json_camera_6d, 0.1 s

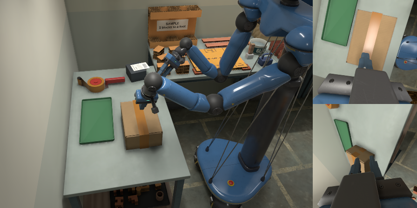R 33 -178 1524, -62 77 16, 63 37 68, 28. L -69 11 1221, -26 45 85, 95 -5 31, 0. Base. Camera 1048, 3 -75 -66
{"right": {"position": [0.033, -0.178, 1.524], "rotation": [-0.464, -0.526, 0.712, 0.633, 0.366, 0.682], "gripper": 0.028}, "left": {"position": [-0.069, 0.011, 1.221], "rotation": [-0.179, -0.890, 0.419, 0.950, -0.046, 0.309], "gripper": 0.000}, "base": [0.000, 0.000, 0.000]}

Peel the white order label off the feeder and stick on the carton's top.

{"right": {"position": [0.027, -0.180, 1.540], "rotation": [-0.452, -0.653, 0.608, 0.609, 0.272, 0.745], "gripper": 0.028}, "left": {"position": [-0.069, 0.011, 1.221], "rotation": [-0.179, -0.890, 0.419, 0.950, -0.046, 0.309], "gripper": 0.000}, "base": [0.000, 0.000, 0.000]}
